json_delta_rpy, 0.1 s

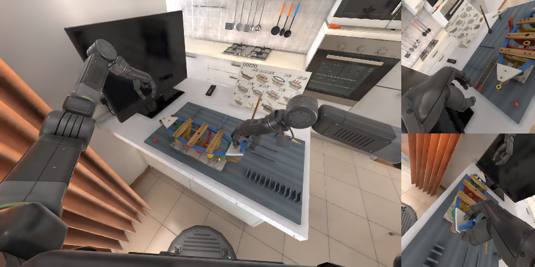R 396 -144 1074, 0 -2 -100, 45 89 -2, 31, tips 15 24 124, 24 70 126, 7 70 126, -10 40 66, -21 39 59. L 638 288 1134, 0 0 -100, -59 81 0, 25, tips 15 -27 124, 24 -66 125, 6 -67 125, -10 -41 66, -21 -39 60. Base. Head 3 47. Camera 73 4 1485, 68 3 -73, 5 -100 0

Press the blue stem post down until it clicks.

{"right": {"position": {"x": 0.1, "y": -0.1, "z": 3.0}}}
